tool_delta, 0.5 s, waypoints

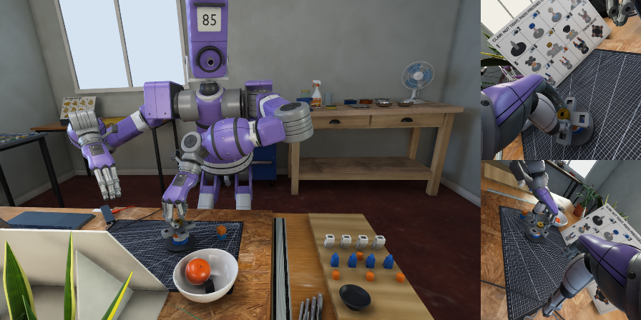R -408 308 711, -1 100 0, 63 0 -77, 96, tips 15 -12 123, 21 106 124, 4 106 125, -13 107 122. L -196 386 636, -2 100 -2, 38 3 92, 20, tips 15 -27 124, 23 -62 125, 6 -63 125, -10 -43 56. Base. Camera 479, -1 32 95, 100 4 0

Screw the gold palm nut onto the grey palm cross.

R500500500499500500500t500500500i500500500m500500500r500500500 L500501501499504597485t500490498i499505499m500505498r500500500 B500500500
